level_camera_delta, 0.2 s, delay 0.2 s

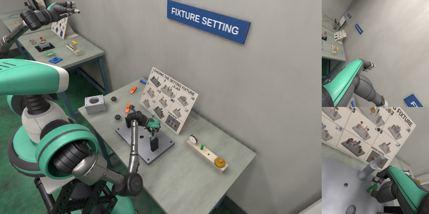R -49 892 737, 0 100 2, 88 -1 47, 7, tips 14 35 124, 24 57 125, 6 58 125, -10 43 56, -22 42 51. L -424 270 1007, 87 10 47, 47 4 -88, 96, tips 15 12 123, 21 -106 124, 4 -106 125, -13 -107 122, -28 -104 102. Base. Camera 963, 0 68 73, 100 0 0

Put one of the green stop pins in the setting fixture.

R500509500500500500493t502515495i498491497m500494497r500499500l500500500 L500500500 B500500500
